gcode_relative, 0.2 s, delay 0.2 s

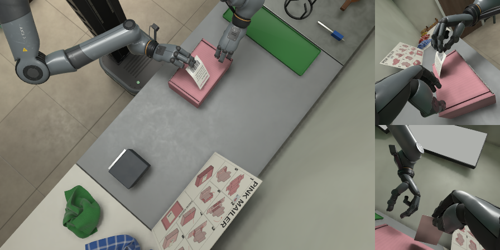R 541 -20 179, 81 30 -50, 52 1 85, 0, tips 16 42 122, 24 53 125, 6 58 124, -14 42 56. L 602 107 146, 1 0 -100, -23 97 -1, 31, tips 17 -23 123, 26 -70 124, 6 -71 125, -13 -40 67. Base. Camera 755 -300 1011, -8 11 -99, 77 64 1

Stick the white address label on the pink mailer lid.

T2 G91 G1 X0.0 Y0.0 Z0.0 A0.0 B0.0 C0.0 S30.9
